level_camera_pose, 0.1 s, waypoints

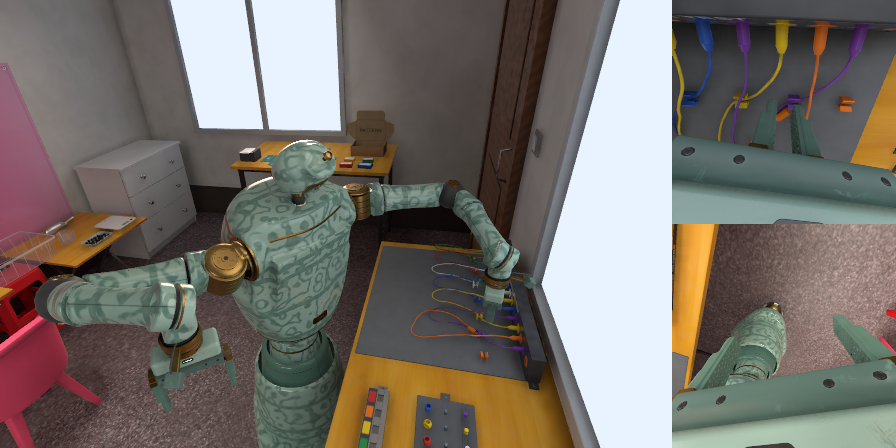R -288 601 460, 0 100 1, -91 1 -42, 110. L 417 783 822, 1 100 0, -43 1 -90, 18. Base. Camera 860, -2 48 88, 100 5 0
R428650365500600501409501458110 L604696456501600500457501410018 B500500500

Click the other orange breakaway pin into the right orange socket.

L584701475500600501435500424018 B501500500
